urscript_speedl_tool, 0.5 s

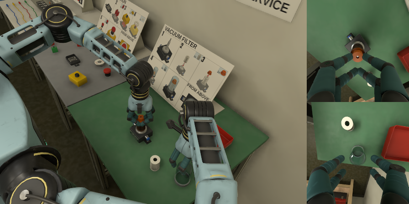R 120 631 375, 0 100 0, 69 0 72, 58, tips 19 -37 131, 19 37 131, -19 37 131, -19 -37 131. L -32 652 555, 0 100 0, 100 0 -2, 18, tips 19 16 130, 19 -18 130, -19 -5 126, -19 5 126. Base. Camera 762, 2 71 71, 100 -2 0

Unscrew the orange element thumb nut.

speedl(in_tool([0.000, 0.000, 0.000, 0.00, 0.00, 0.00]), a=5) # right
rq_move(121) # right
set_thumb([0.000, 0.000, 0.000]) # right
set_index([0.000, 0.000, 0.000]) # right
set_middle([0.000, 0.000, 0.000]) # right
set_ring([0.000, 0.000, 0.000]) # right
speedl(in_tool([0.020, 0.031, 0.000, 0.01, -0.01, -2.13]), a=5) # left
rq_move(248) # left
set_thumb([0.000, 0.000, 0.000]) # left
set_index([0.000, 0.000, 0.000]) # left
set_middle([0.000, 0.000, 0.000]) # left
set_ring([0.000, 0.000, 0.000]) # left
set_base([0.000, 0.000, 0.000])
